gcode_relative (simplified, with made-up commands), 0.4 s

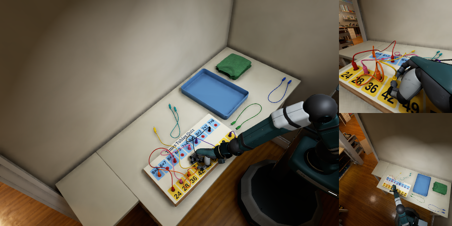R 443 -442 59, 64 -4 -77, -5 -100 0, 2, tips 19 34 106, 19 57 108, 7 44 63. Base. Camera 816 -186 1098, -42 -44 -79, -65 76 -8

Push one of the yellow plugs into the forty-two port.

G91 G1 X-0.5 Y-1.1 Z8.6 A0.0 B0.0 C0.0 S0.0
M100 (thumb) -1.1 -11.8 5.6
M100 (index) -2.1 12.9 7.3
M100 (middle) 0.0 -0.1 5.0
